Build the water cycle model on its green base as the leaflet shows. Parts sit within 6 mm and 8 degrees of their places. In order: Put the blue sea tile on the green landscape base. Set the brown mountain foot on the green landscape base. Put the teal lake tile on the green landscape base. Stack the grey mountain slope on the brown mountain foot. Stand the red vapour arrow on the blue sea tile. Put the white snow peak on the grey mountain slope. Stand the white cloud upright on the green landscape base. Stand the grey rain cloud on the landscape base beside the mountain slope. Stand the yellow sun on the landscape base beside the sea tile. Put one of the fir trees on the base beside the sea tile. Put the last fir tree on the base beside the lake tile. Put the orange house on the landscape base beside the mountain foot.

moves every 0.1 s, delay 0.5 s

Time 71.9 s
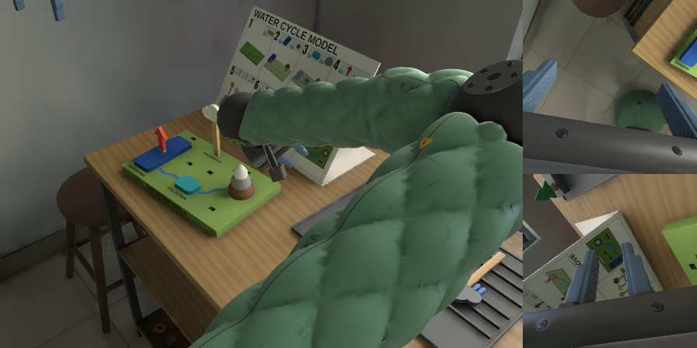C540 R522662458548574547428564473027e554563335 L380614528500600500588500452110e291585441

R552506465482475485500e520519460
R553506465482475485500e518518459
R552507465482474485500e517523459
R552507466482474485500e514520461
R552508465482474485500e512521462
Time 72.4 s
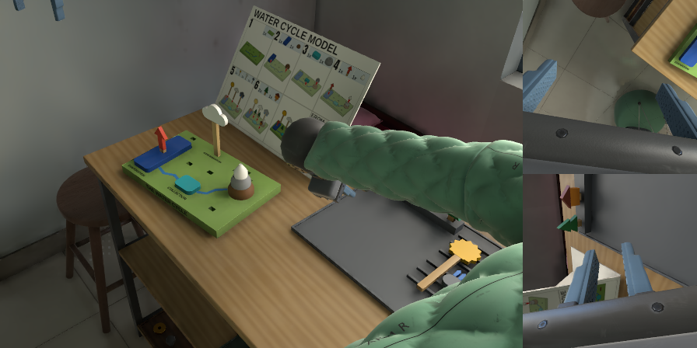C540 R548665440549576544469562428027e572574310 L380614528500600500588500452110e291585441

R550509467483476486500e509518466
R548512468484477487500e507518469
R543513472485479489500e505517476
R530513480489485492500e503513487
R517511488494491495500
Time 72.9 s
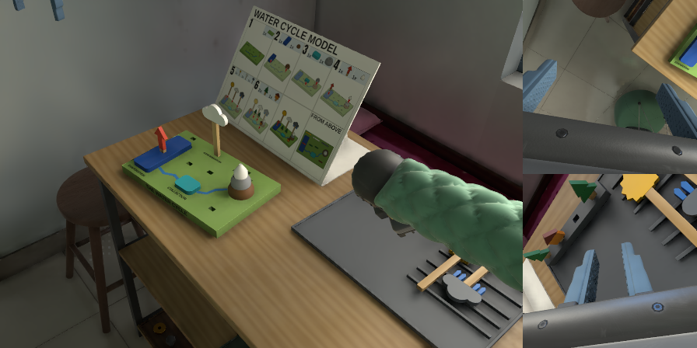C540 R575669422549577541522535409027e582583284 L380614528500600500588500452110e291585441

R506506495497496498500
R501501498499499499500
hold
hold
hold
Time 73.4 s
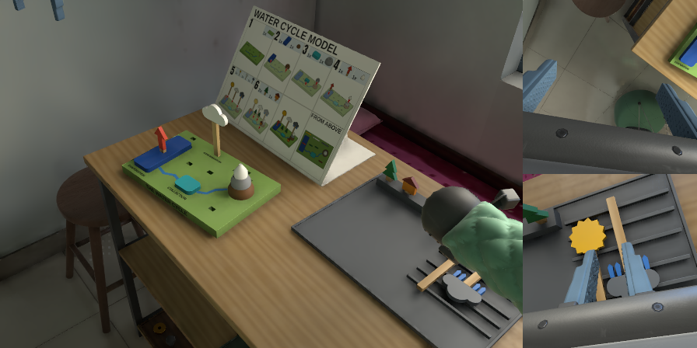C540 R598676406549578539559503419027e585591265 L380614528500600500588500452110e291585441

R500498499
hold
R499498500
hold
hold
R499498499
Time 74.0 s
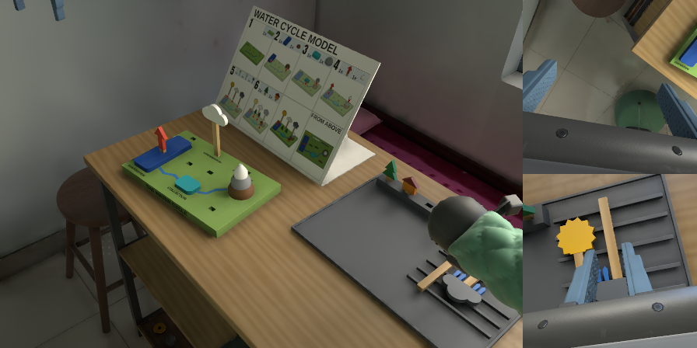C540 R599678405549578539562500422027e585592264 L380614528500600500588500452110e291585441

hold
R500501500
R502508501
R504516502
R505522503
R505522503
R504519503500499500500
R502512501500499500480
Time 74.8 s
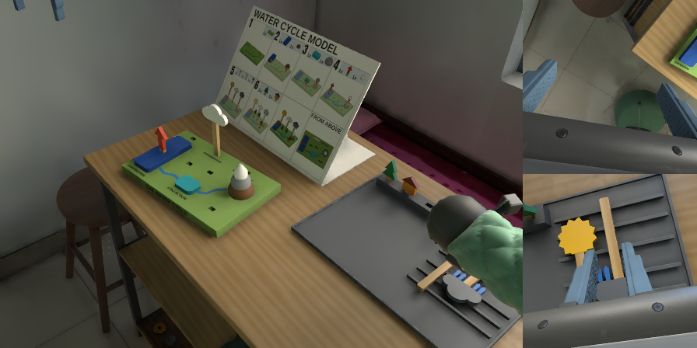C540 R599678406549578539562500422027e585592265 L380614528500600500588500452110e291585441

R501504500
hold
hold
hold
hold
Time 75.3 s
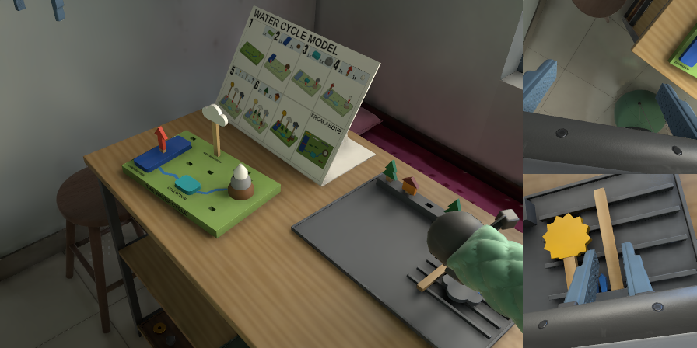C540 R602689407549578539562500422027e585596269 L380614528500600500588500452110e291585441

R499494499501501500500
R498487500
R489478506505506503500e498493512
R476472515510514507500
R462471524515522511500
R454476528519526514500
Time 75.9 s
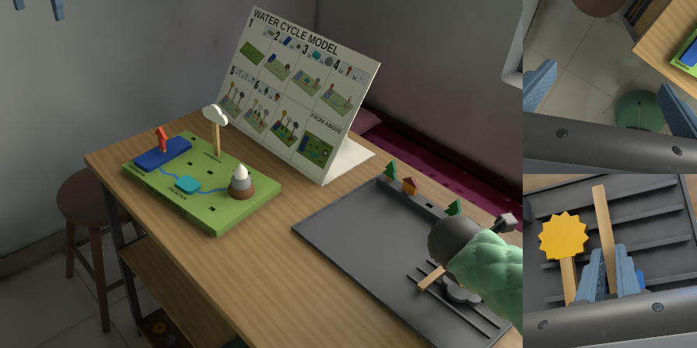C540 R602690408549578539563500422013e585597269 L380614528500600500588500452110e291585441

R451481531521527515500
R451484531522528515500e493508542
R450486531522528516500e492509543
R450487531522528516500e491512543
R451489531522527517500e489518545
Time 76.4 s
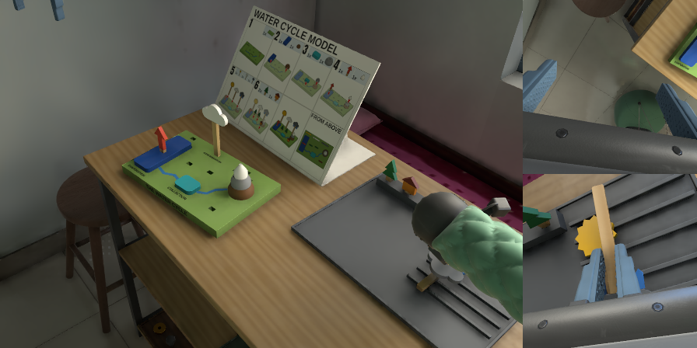C540 R593680414550577540546516413013e585594273 L380614528500600500588500452110e291585441

R450490531523527517500e487519546
R451491530522527517500e485518546
R452492530522527517500 Le509501504
R451491532523527518500
R451491531523526518500
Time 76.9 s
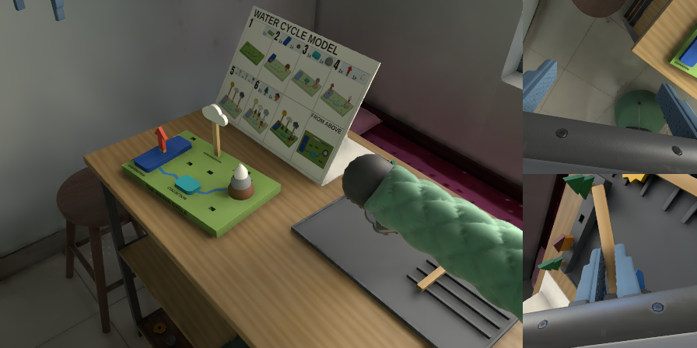C540 R568672431551574545492556417013e582598290 L380614528500600500588500452110e291585441

R450494530523526519500
R451492531523526519500
R451493531523525519500
R452494530522525519500
R451495530523525520500e465530544
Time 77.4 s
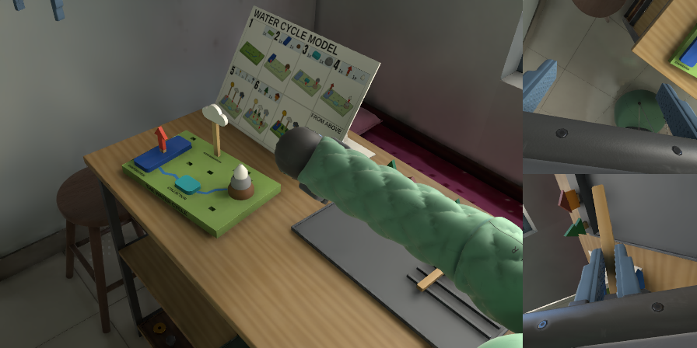C540 R543668448552570549441570461013e576606312 L379614529500600500588500452110e291585441

R451496531523525520500e462533542
R453498529522523519500e460532540
R457501526520521518500e461530535
R467504520516516514500e470513528
R480507512510510509500e481503518
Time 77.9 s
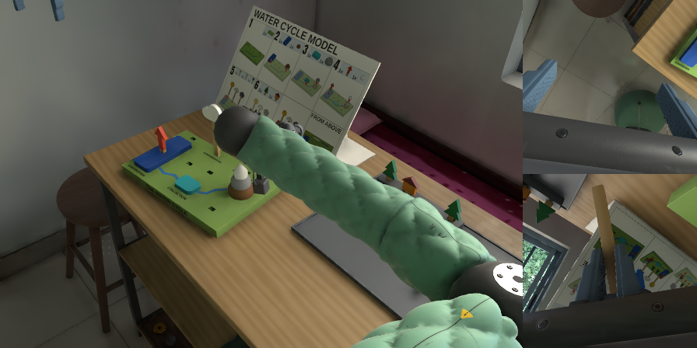C540 R517665466552567553415549522013e563622334 L379615529500600500588500452110e291585441

R492506504505504504500e490502509
R498503500e494503505
Re495503504
hold
hold
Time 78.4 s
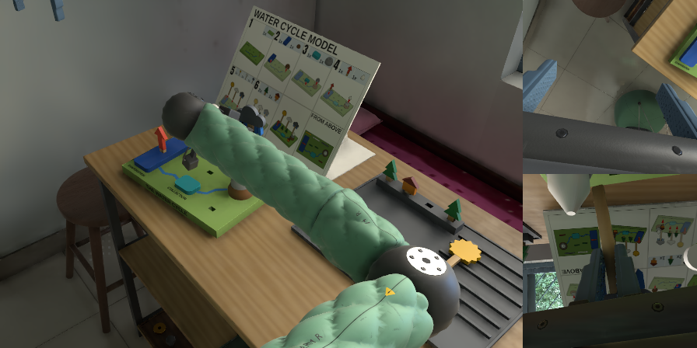C540 R494666481553564556424506565013e546634352 L379615529500600500588500452110e291585441

R500499499
R501500499501500500500
R501502498
R501503498
R500504499
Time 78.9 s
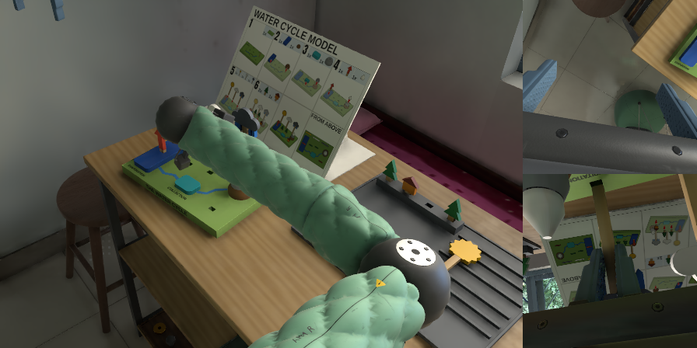C540 R492668483553563557427500568013e545633354 L380614528500600500588500452110e291585441

R500504499
R500505499
R500505499
R500504499
R500503498
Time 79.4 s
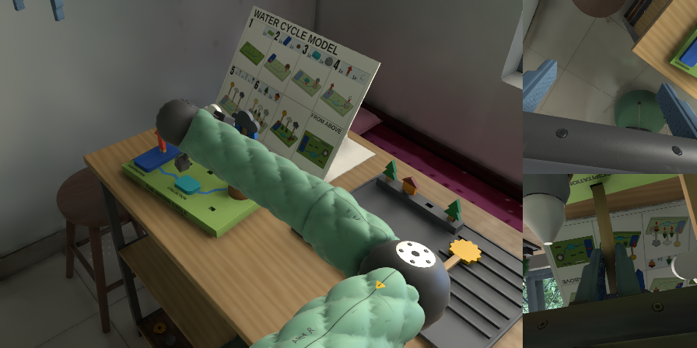C540 R492669482553563557427500568013e545634354 L379614528500600500588500452110e291585441

R500502498500500500511
R500501499
hold
hold
hold
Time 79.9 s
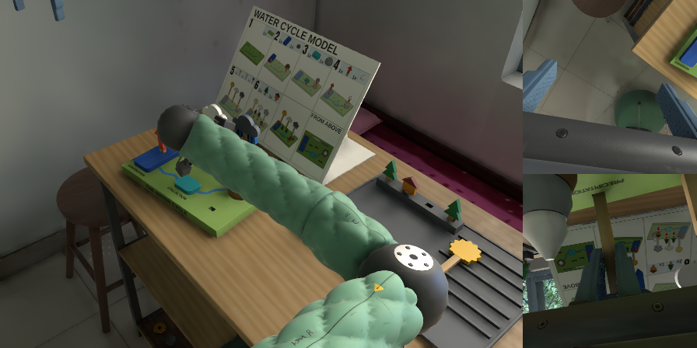C540 R492673483553563557427500568013e545636354 L380614529500600500588500452110e291585441

hold
hold
hold
hold
hold
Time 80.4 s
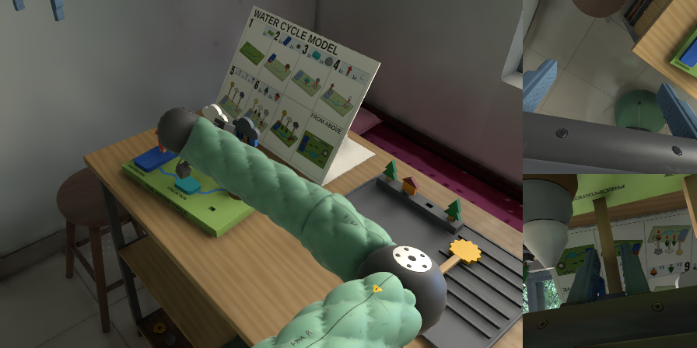C540 R492674483553563557427500568024e544636354 L379614528500600500588500452110e291585441

hold
hold
hold
hold
hold
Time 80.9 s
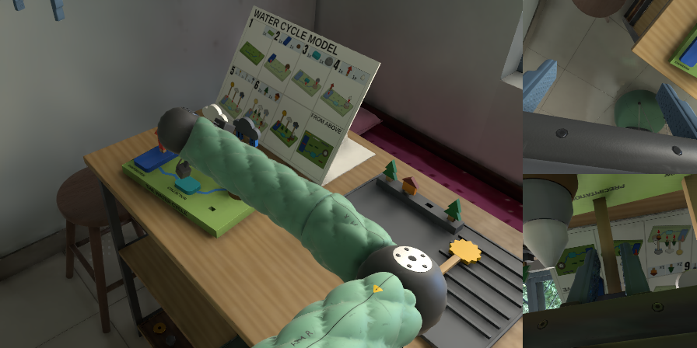C540 R492674483553563557427500568024e544636354 L379614528500600500588500452110e291585441

hold
hold
R496493494
R491486488500500500503
R488472485
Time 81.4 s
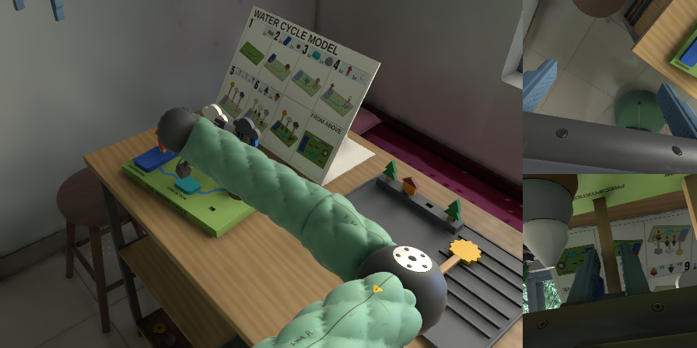C540 R492674483553563557427500568024e544636354 L379614528500600500588500452110e291585441

R488461484e501473506
R494454488e503460506
R503454491499500502500e505464502
R519466488495500507500
R534479482491501511500
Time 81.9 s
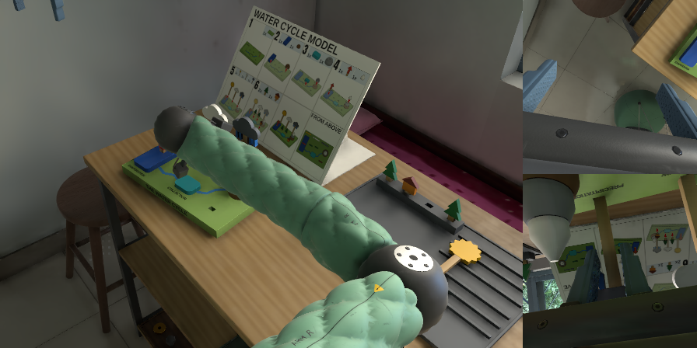C540 R491672481553563557427500568024e545636354 L380614529500600500588500452110e291585441

R544490478488501514500
R547499475487501515500
R548504474487501515500
R546506475488501515500
R547508475487501515500
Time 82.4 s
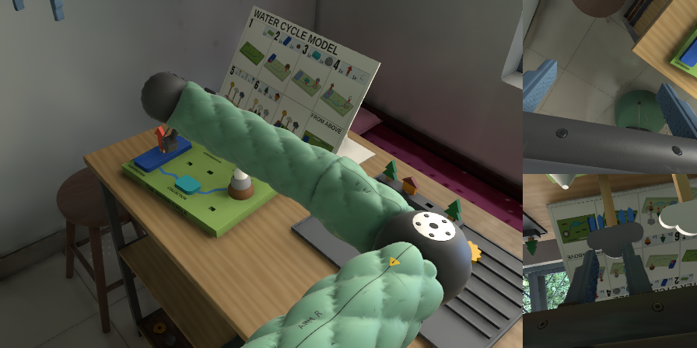C540 R490652475550566556426499568027e549620352 L379614528500600500588500452110e291585441

R547510474487501515500
R547510474487501514500e513505478
R547511474486501514500
R547511474486501514500
R546512474486501514500
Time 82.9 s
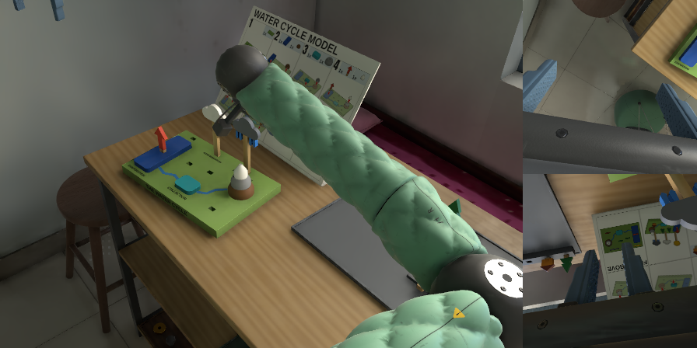C540 R513651462531587538429495570027e563622335 L379614528500600500588500452110e291585441

R547512474486501514500
R546511474487501514500
R547512473486501514500
R546512474486501513500
R547512474485501513500e499490504
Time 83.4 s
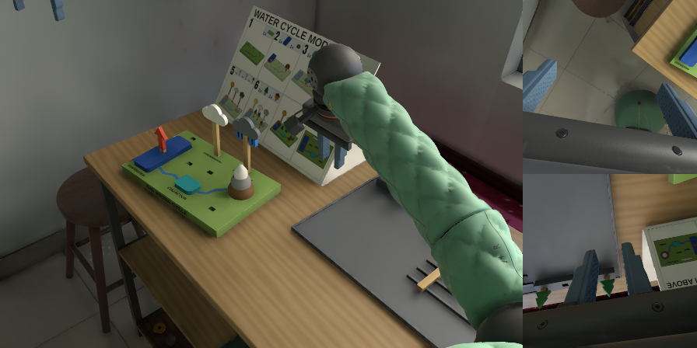C540 R538657449506599515431493572027e571625320 L379614528500600500588500452110e291585441

R547512474485501513500e499476507
R548511473485501513500e496474513
R547513474485501513500e491478522
R545516475486501512500e487482527
R540516478488501510500e484490534
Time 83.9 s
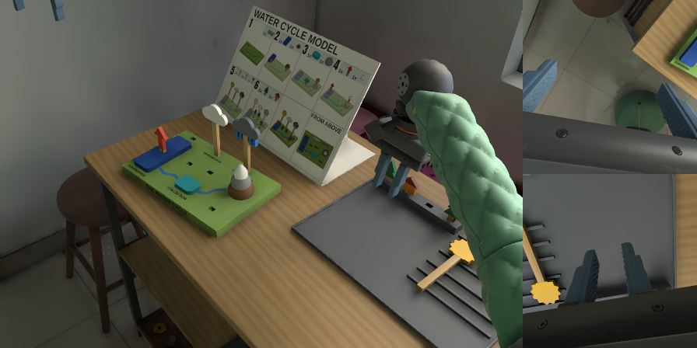C540 R562664435480598491434493575027e573628314 L380614528500600500588500452110e291585441

R530514483491501507500e483499531
R516513490495500504500
R505507495
hold
R499499499
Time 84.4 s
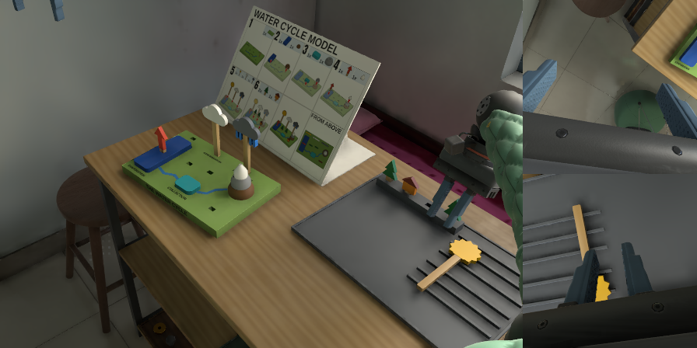C540 R585672422457584468437498578027e573615317 L379615528500600500588500452110e290585441

hold
R499501499
R498506497
R497513496
R495520494
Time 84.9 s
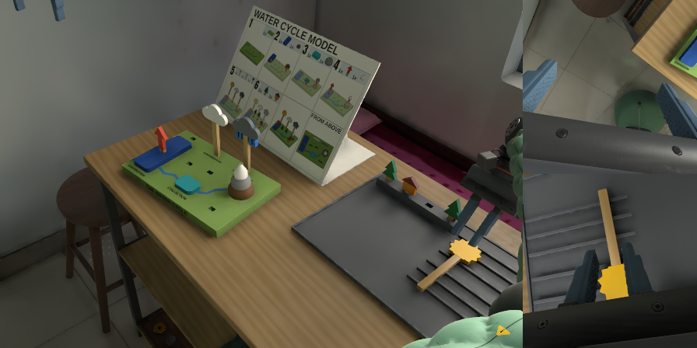C540 R594678417450578461438499578027e571615322 L380614528500600500588500452110e290585441

R494523494
R494521494
R495516495
R498508496
hold
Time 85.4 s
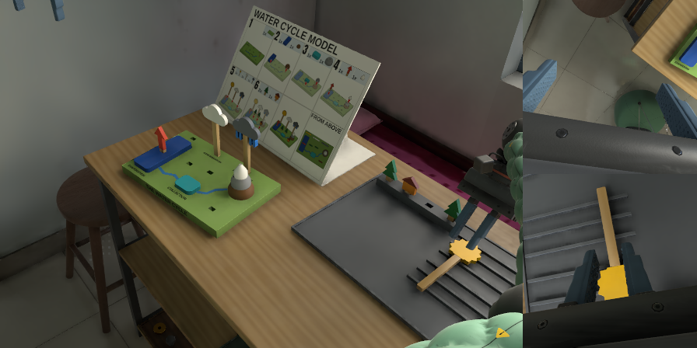C540 R593681417451578461438500578027e571616322 L380614528500600500588500452110e290585441

R500498499
R499498499500500500480
hold
R500499499
hold
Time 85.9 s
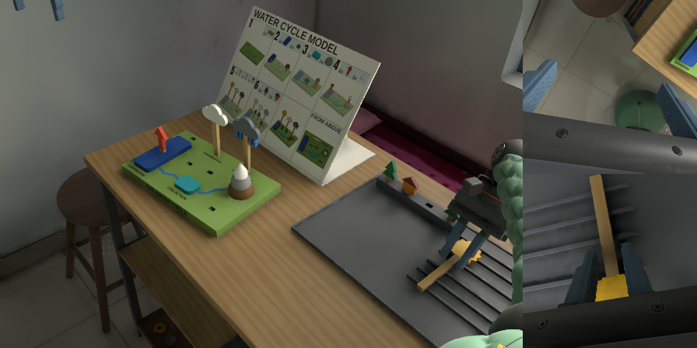C540 R591690415451578461437500578027e572621320 L380614528500600500588500452110e290585441

hold
hold
R498495499
R496488501501500499500
R489479506503500497500
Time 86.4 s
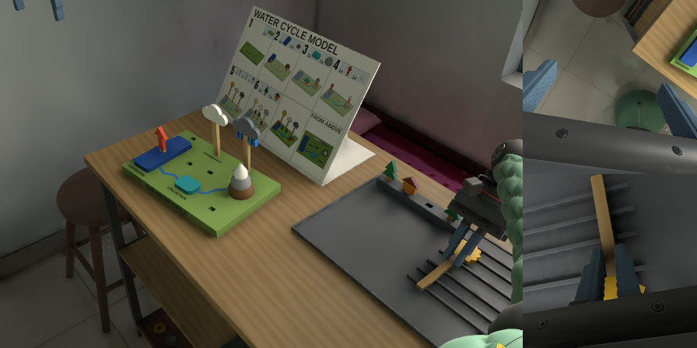C540 R591690415451578461437500578013e571621320 L380614528500600500588500452110e290585441

R478472514506500495500
R468469521508500494500
R464469525509499493500
R462470527510499492500
R462471527510500492500e494484513 Le511502505
R460471528510500491500
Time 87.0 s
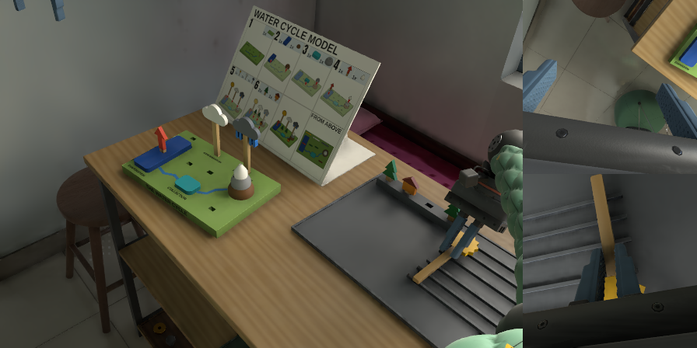C540 R588685417453580463438500578013e572618318 L380614528500600500588500452110e290585441

R461471527510500491500
R461472527510499492500
R461473527510499492500
R461473528510499491500
R461472528510500491500
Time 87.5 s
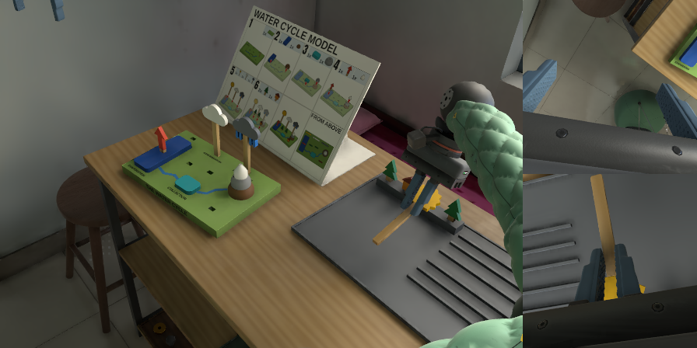C540 R569670431466591476436496577013e573609317 L379615529500600500588500452110e290585441

R460472528510499491500
R461472528510499491500
R461473527510499491500e480483528
R461473527510500491500
R460472528510499491500
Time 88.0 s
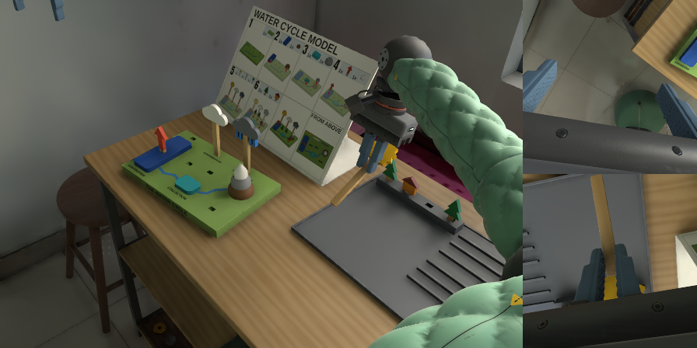C540 R549656447482598492434494575013e570600323 L379614529500600500588500452110e291585440

R461473528509499491500
R461473528510499490500
R460475528510499490500
R460475528510499490500
R460477528510500490500
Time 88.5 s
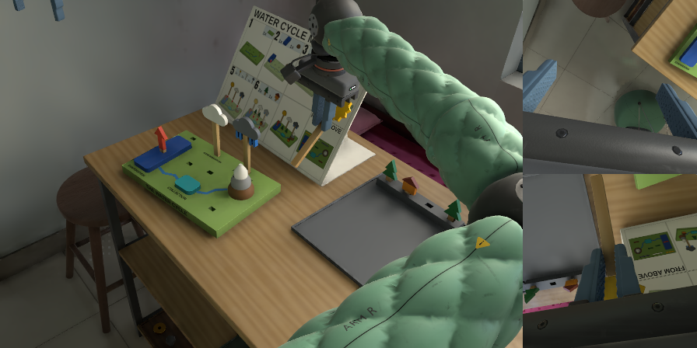C540 R528642463499600509432493573013e563589333 L379614528500600500588500452110e291585440

R457478530510500489500e461484534
R458480530510499489500
R457483530510499489500
R458488529510499489500
R456494530510499489500
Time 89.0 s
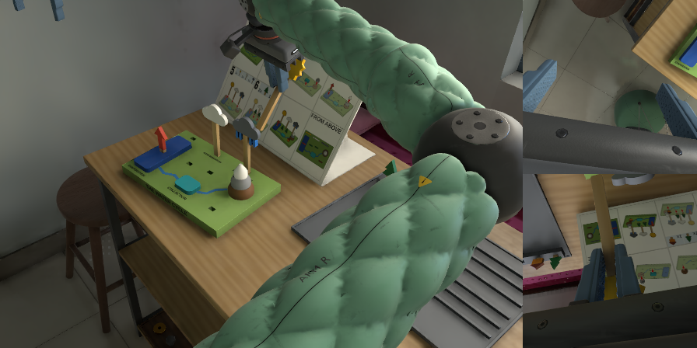C540 R508630479517595526430493571013e551580346 L379614529500600500588500452110e291585441

R456499530511499489500
R458507529510500489500
R461517527509500490500e450512532
R466528523508499491500
R471537519507499492500
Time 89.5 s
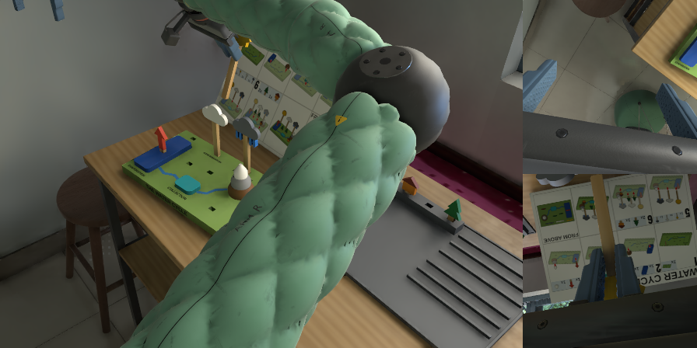C540 R485622496535584541428496569013e532571361 L379614528500600500588500452110e291585441

R478545514506500494500
R484549510504500496500
R490550505503500498500
R494549502502500498500e482535513
R497543500e483532512
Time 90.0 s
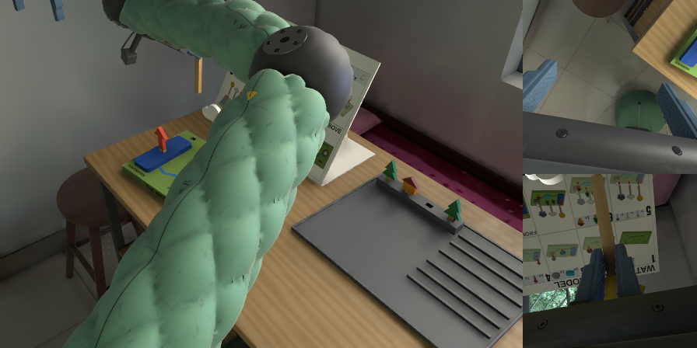C540 R465631512549569553427499568013e511572376 L379614529500600500588500452110e291584441

R499530499
R499518498
hold
hold
hold
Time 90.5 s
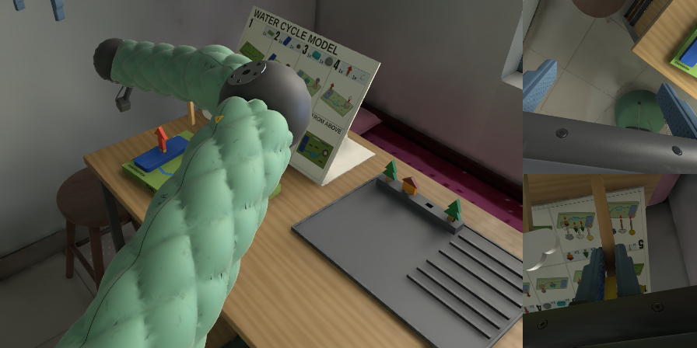C540 R458658516553563557427500568013e501586384 L380614528500600500588500452110e291584441

R501498499
hold
R502499499
hold
R501498498
